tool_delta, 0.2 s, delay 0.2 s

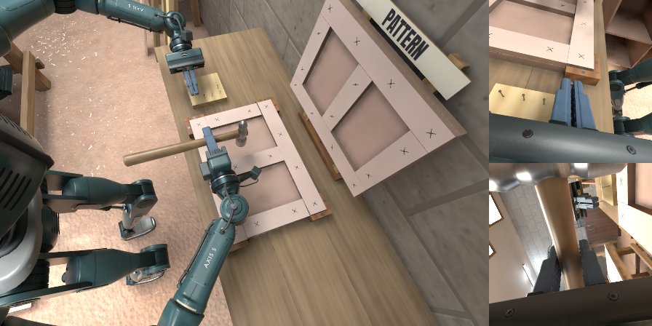R -69 517 324, -35 0 94, 0 100 0, 23. L -131 579 527, 30 47 -83, -94 0 -34, 3. Base. Camera 646, 4 90 43, 100 -5 0

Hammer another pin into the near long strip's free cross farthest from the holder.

R500499500500500499477 L548509570500502500502
